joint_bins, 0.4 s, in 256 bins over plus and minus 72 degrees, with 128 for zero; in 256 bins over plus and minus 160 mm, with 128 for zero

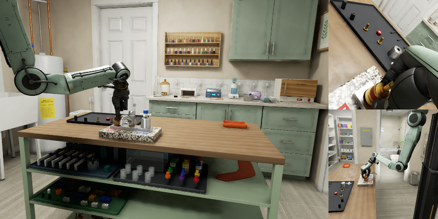R joints 37 7 96 34 -87 -64, 522 -177 915, 1 0 -100, 86 51 1, 16, tips 19 32 148, 20 80 150, 8 54 76, -13 51 67. Torso joints 786. Base. Camera -400 -786 1143, 92 35 -17, 36 -93 2

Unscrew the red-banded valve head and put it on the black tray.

126 148 100 132 97 73 1 128 128 128 128 128 128 128 128 128 128 128 128 128 128 128 128
